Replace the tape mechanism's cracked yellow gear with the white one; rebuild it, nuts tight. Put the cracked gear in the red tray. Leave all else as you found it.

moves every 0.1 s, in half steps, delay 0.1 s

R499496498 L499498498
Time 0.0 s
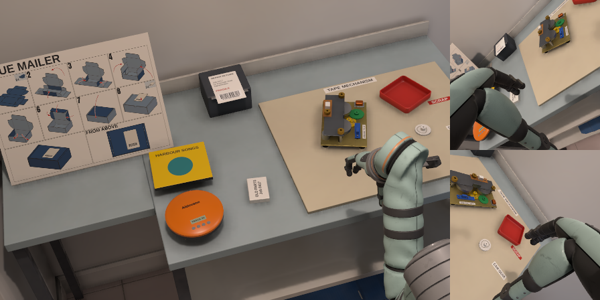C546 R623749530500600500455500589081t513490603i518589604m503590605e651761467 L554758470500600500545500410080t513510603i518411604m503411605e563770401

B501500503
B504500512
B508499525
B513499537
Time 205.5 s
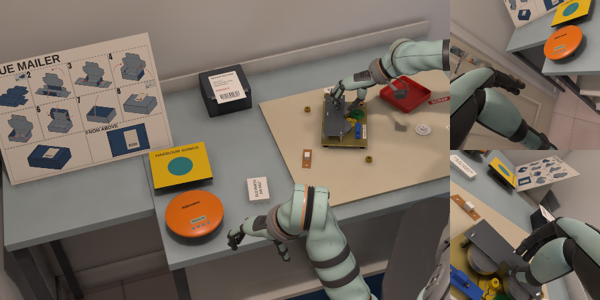C546 R556786560477597503404477513016t513526604i518554605m503555605e655732533 L499758434500600500592500460080t513510603i518411604m503411605e549770387

R499514496t500499501i500500501m500499501
R499516496t500501500i500499500
R499512498t500499500m500499500
R501504497
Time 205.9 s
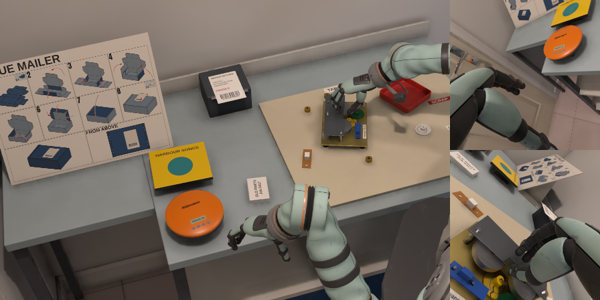C546 R555789560477597503404477513014t513527604i518553605m503554605e654734533 L499758434500600500592500460080t513510603i518411604m503411605e549770387

hold
hold
hold
Rt500504500i500496500m500495500
R502496499
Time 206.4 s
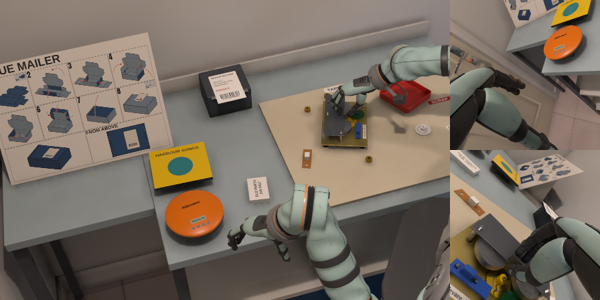C546 R555790560477597503404477513013t513526604i518552605m503552605e654734532 L499758434500600500592500460080t513510603i518411604m503411605e549770387

Rt500504500i500495500m500495500
Rt500504500i500495500m500495500
Rt500504500i500495500m500495500
Rt500504500i500495500m500495500
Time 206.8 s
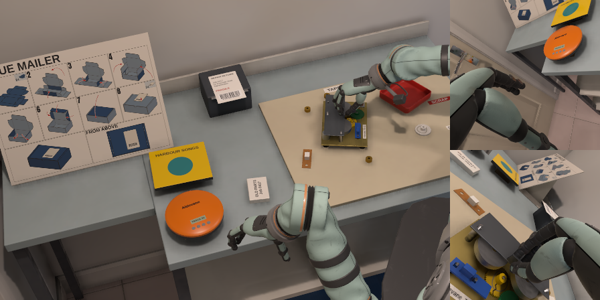C546 R556790560477597503404477513003t513531604i518546606m503546606e654734533 L499758434500600500592500460080t513510603i518411604m503411605e549770387

Rt500501500i500497500m500499499
Rt501513495i499491496m501495497
Rt503525487i498483491m501491494
Rt505533480i498477486m501487493
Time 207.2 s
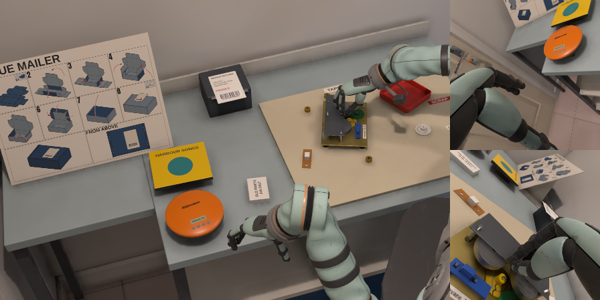C546 R556790560478597503404477513000t513533604i518544606m504545605e654734533 L499758434500600500592500460080t513510603i518411604m503411605e549770387

hold
Rm501487493
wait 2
R499494498
R501492497
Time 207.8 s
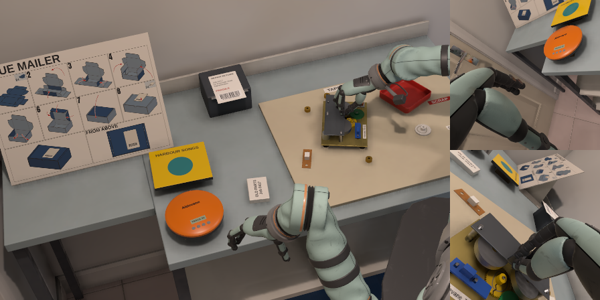C546 R555790560477597503404477513000t513535603i518544605m501544605e654734533 L499758434500600500592500460080t513510603i518411604m503411605e549770387

R501488497
R501484497
R501480497
R501478497
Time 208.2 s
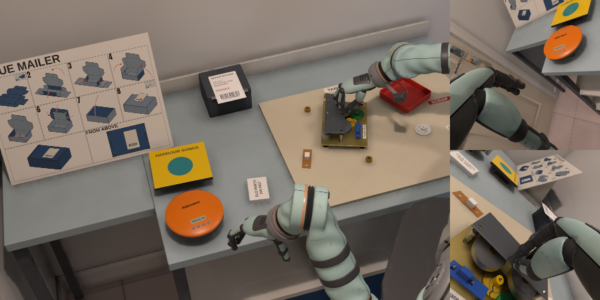C546 R556788560478597503403477513000t513535603i518544605m501544605e654733533 L499758434500600500592500460080t513510603i518411604m503411605e549770387

R501480496
hold
hold
hold
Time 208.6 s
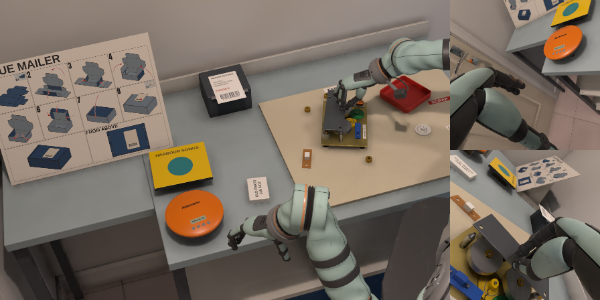C546 R555786560478597503403477513000t513535603i517544605m501544605e655731534 L499758434500600500592500460080t513510603i518411604m503411605e549770387

R492486501500494500500t504530482i498476486m503487492
R478478503503488501500
R454480509503482501500
R433486514501476502500
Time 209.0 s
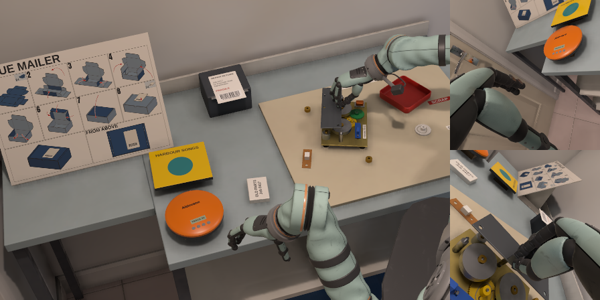C546 R552784561477597502403477507000t513535603i518544605m503544605e653730536 L499758434500600500592500460080t513510603i518411604m503411605e549770387

R418494519501472504500
R411506519502468506500
R423530515502468506500
R441550511501470504500
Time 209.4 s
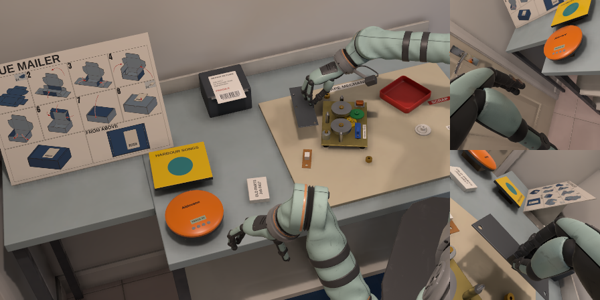C546 R534785565474597497405474485000t513535603i518544605m503544605e634736540 L499758434500600500592500460080t513510603i518411604m503411605e549770387

R466552505501474504500
R485546501501480504500
R497534499501488502500
R501522497501492502500
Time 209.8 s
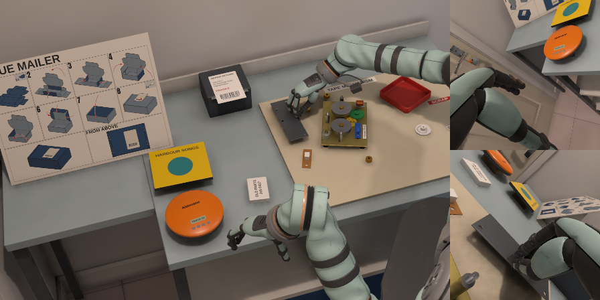C546 R527797567473596492410472468000t513535603i518544605m503544605e616745537 L499758434500600500592500460080t513510603i518411604m503411605e550770387

R501514497
R501508497502500499500
R502502499
hold
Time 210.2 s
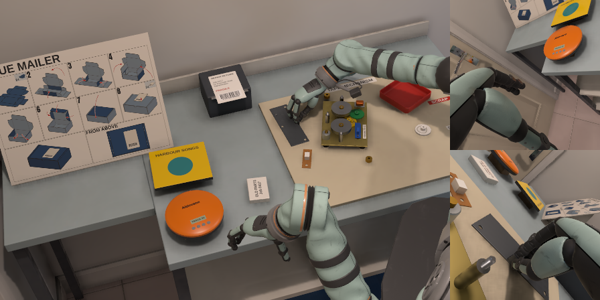C546 R527800567473596492411471466000t513535603i518544605m503544605e612746536 L499758434500600500592500460080t513510603i518411604m503411605e550770387

hold
Rt503524488i498481490m501490494
Rt501509497i499493497m500496498
Rt500499500i500501500m499500500
Rt500499500i500501500m499501500
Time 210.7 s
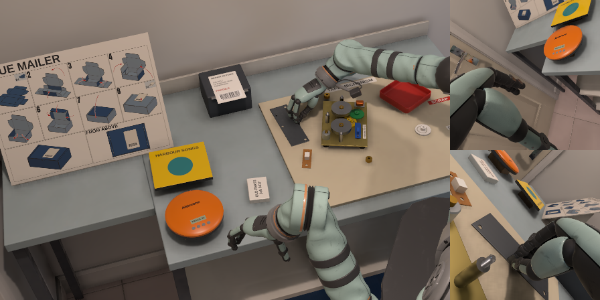C546 R527800567473596492410472466000t513534604i518544605m505544605e612746536 L499758434500600500592500460080t513510603i518411604m503411605e550770387

Rt500499500i500502500m500502500
Rt500498500i500502500m500502500
Rt500495500i500506500m500507500
Rt500492500i500506500
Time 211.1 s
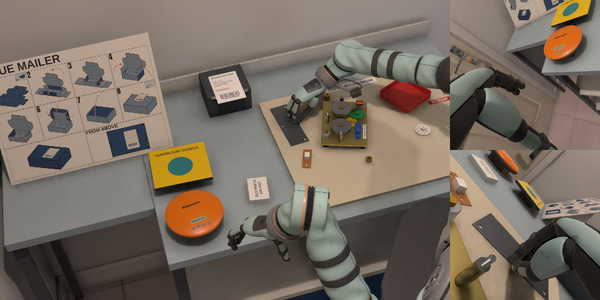C546 R527800567473596492410472466002t513532604i518547606m503547606e612746536 L499758434500600500592500460080t513510603i518411604m503411605e550770387

Rt500495500
Ri500502500
hold
R501490497t499499501
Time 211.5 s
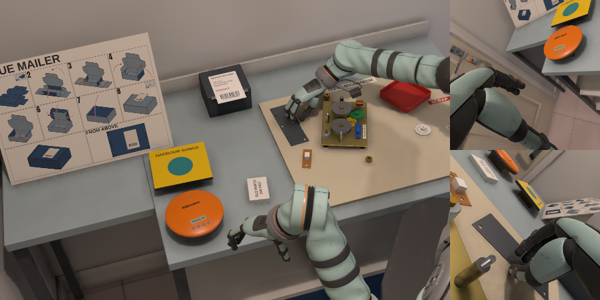C546 R527800567473596492410472466013t513527604i518553606m503553606e612746536 L499758434500600500592500460080t513510603i518411604m503411605e550770387

R501484497
R501476497
R501468496
R501458496
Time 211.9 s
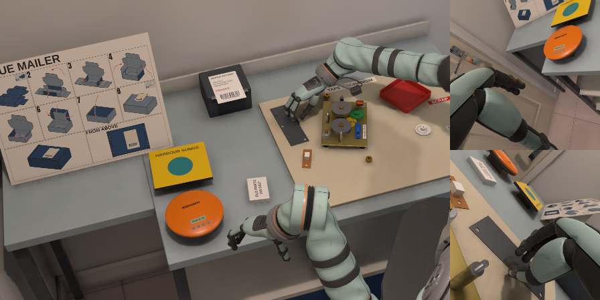C546 R527798567473596492410472466015t512526605i518553606m503553606e614745537 L499758434500600500592500460080t513510603i518411604m503411605e550770387

R501450497
R501452497
R501462497
R501478497
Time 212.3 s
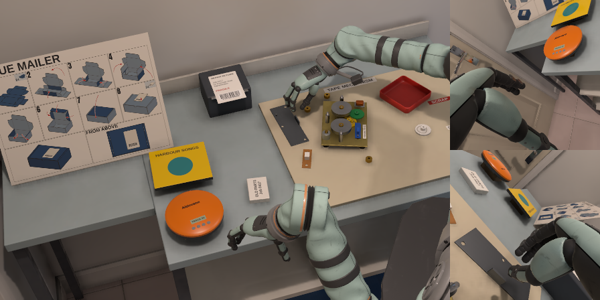C546 R527789567473596492410472466015t512526605i518553606m503553606e617742539 L499758434500600500592500460080t513510603i518411604m503411605e550770387

hold
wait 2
Rt500499500i500502500m500499499
Rt500492501i499511502m500493494
Rt500479502i498524502m501484480
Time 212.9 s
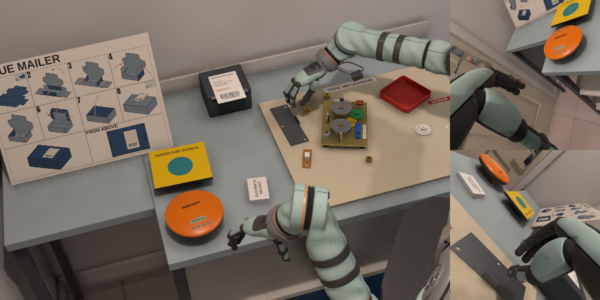C546 R527786567473596492410472466015t512526605i518553606m503553606e618741540 L499758434500600500592500460080t513510603i518411604m503411605e550770387

Rt500469500i496531499m502484466
Rt501471497i496525496m502492465
Rm501499478
Rm500501490
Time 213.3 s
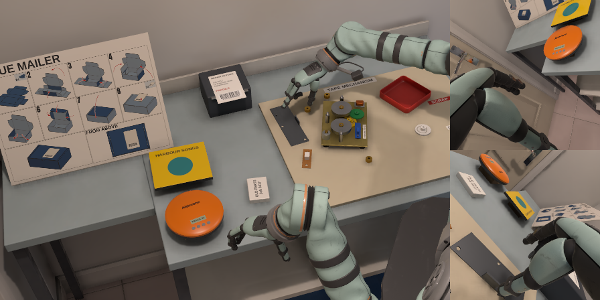C546 R527786567473596492410472466048t512498605i514583606m505535573e618741540 L499758434500600500592500460080t513510603i518411604m503411605e550770387

hold
hold
R503490497499504498500t500509501i500494501
R505486496501512497500i500489501
